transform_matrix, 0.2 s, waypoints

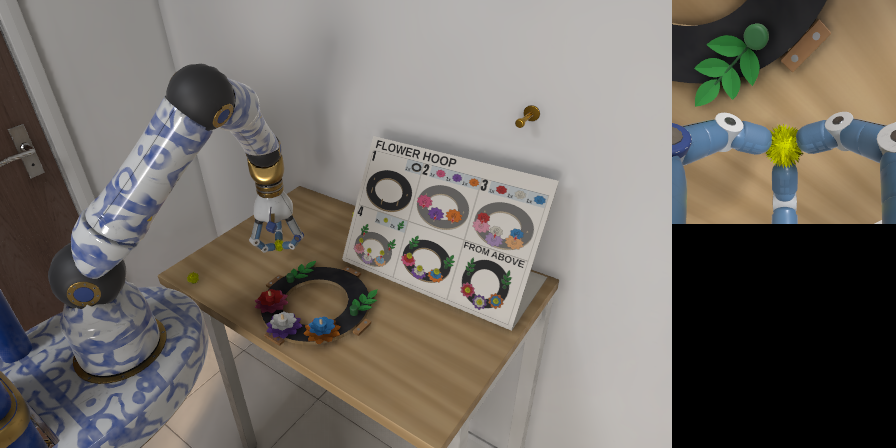R 478 26 61, 0 1 -100, -24 97 1, 20, tips 0 -18 132, 16 9 132, -15 9 132. Base. Camera -163 -756 777, 61 57 -56, 64 -77 -8
matrix: -0.971 -0.241 -0.002 0.478 -0.241 0.970 0.013 0.026 -0.001 0.013 -1.000 0.061; gripper: 0.020; thumb: 0.000 -0.018 0.132; index: 0.016 0.009 0.132; middle: -0.015 0.009 0.132
base: 0.000 0.000 0.000

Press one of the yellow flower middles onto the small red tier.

matrix: -0.999 0.048 -0.002 0.415 0.048 0.999 0.008 -0.023 0.002 0.008 -1.000 0.063; gripper: 0.006; thumb: 0.000 -0.005 0.123; index: -0.003 -0.001 0.117; middle: 0.001 -0.003 0.118
